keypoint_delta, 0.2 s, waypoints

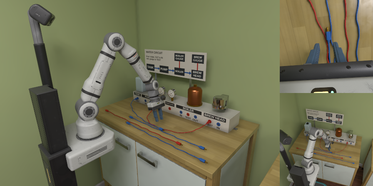R 97 580 1167, 17 97 -20, -76 0 -65, 32. Base. Camera 652, -2 32 95, 100 5 0

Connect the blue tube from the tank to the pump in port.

R509501482498500496495500500
